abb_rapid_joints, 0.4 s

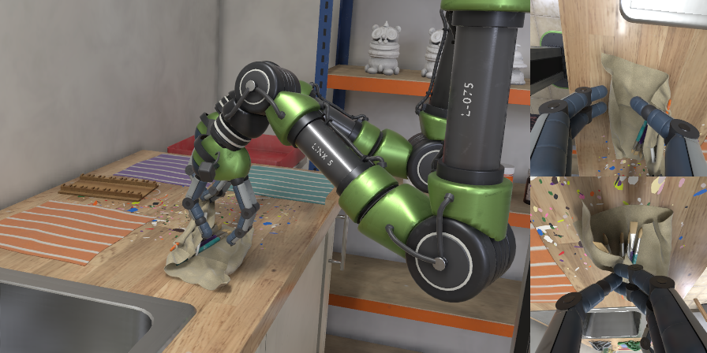R joints -15 0 120 6 -74 -157, 500 -52 992, 3 36 -93, -100 0 -3, 0, tips 0 -4 143, 12 3 147, -12 -2 145. L joints -23 -10 132 -14 -86 -160, 409 111 990, -2 0 -100, 100 1 -2, 28, tips 0 23 145, 12 -22 146, -12 -22 146. Torso joints 697. Base. Camera 86 950 1330, 28 -92 -27, -95 -30 5
T_ROB_R: MoveAbsJ [-14.6,-0.2,119.7,5.8,-73.8,-157.4], vmax, fine, tool0;
T_ROB_R: g_MoveTo 0.0;
T_ROB_R: Set_thumb [0.0,-4.1,143.3];
T_ROB_R: Set_index [11.5,2.7,146.8];
T_ROB_R: Set_middle [-11.5,-1.8,145.2];
T_ROB_L: MoveAbsJ [-22.9,-9.5,132.2,-14.4,-86.2,-160.5], vmax, fine, tool0;
T_ROB_L: g_MoveTo 28.2;
T_ROB_L: Set_thumb [0.0,23.3,145.3];
T_ROB_L: Set_index [11.5,-22.3,146.5];
T_ROB_L: Set_middle [-11.5,-21.9,146.4];
Set_torso [696.8];
Set_base [0.0,0.0,0.0];

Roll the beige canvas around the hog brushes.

T_ROB_R: MoveAbsJ [-18.0,1.3,118.0,-0.8,-75.3,-158.4], vmax, fine, tool0;
T_ROB_R: Set_thumb [0.0,14.5,132.3];
T_ROB_R: Set_index [11.5,-16.3,136.2];
T_ROB_R: Set_middle [-11.5,-15.7,137.2];
T_ROB_L: MoveAbsJ [-20.6,-11.2,126.9,-13.2,-78.9,-160.8], vmax, fine, tool0;
T_ROB_L: g_MoveTo 28.4;
T_ROB_L: Set_thumb [0.0,23.4,145.2];
T_ROB_L: Set_index [11.5,-22.4,146.4];
T_ROB_L: Set_middle [-11.5,-22.0,146.3];
